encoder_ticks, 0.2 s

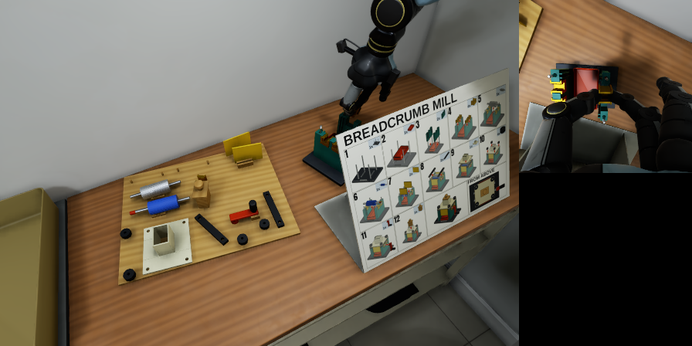R joints 50 48 43 107 -53 33 99, 724 -195 152, 21 2 -98, 27 -96 4, 9, tips 0 -18 175, 30 95 176, 0 14 177, -30 95 177. Torso joints 626. Base. Camera 220 311 653, 62 -25 -74, -45 -89 -8
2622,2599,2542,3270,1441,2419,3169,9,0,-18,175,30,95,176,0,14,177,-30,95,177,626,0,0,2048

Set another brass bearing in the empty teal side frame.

2614,2602,2528,3273,1431,2404,3179,0,0,0,167,30,95,177,0,-13,164,-30,95,177,626,0,0,2048
